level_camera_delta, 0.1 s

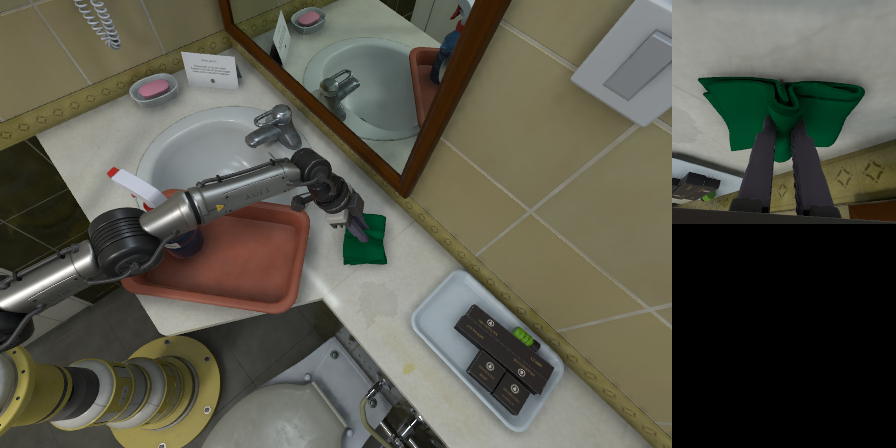R 108 664 313, 50 86 -9, 17 0 99, 13. Camera 1538, 6 89 45, 100 -7 0

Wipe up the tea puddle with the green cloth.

R500502501500500500494
